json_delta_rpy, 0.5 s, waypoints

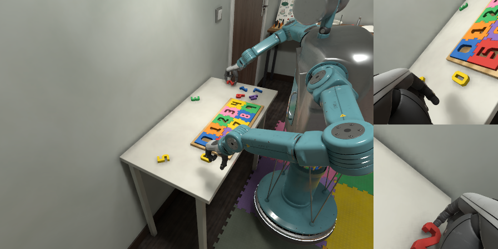R 493 -445 31, 2 -1 -100, 91 -41 2, 34, tips 15 13 124, 15 81 126, 6 44 74. L 413 379 107, 0 0 -100, -88 48 0, 27, tips 15 -18 124, 16 -76 126, 6 -44 74. Base. Camera 285 982 766, 29 -74 -61, -95 -31 -7

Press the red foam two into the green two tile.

{"right": {"position": {"x": -3.9, "y": 59.5, "z": 35.1}, "rotation": {"roll": 0.0, "pitch": -0.1, "yaw": 1.2}, "grip": 0.33, "thumb": {"thumb_x": 0.2, "thumb_y": 1.4, "thumb_z": 0.0}, "index": {"index_x": 0.0, "index_y": -2.1, "index_z": 0.0}, "middle": {"middle_x": 0.0, "middle_y": 0.0, "middle_z": -1.7}}, "left": {"position": {"x": -0.1, "y": 0.1, "z": 0.1}, "thumb": {"thumb_x": 0.0, "thumb_y": 0.4, "thumb_z": 0.3}, "index": {"index_x": 0.0, "index_y": -0.1, "index_z": 0.0}, "middle": {"middle_x": 0.0, "middle_y": 0.0, "middle_z": 0.1}}, "base": {"forward": 0.2, "left": 0.2, "turn_left": 0.0}}
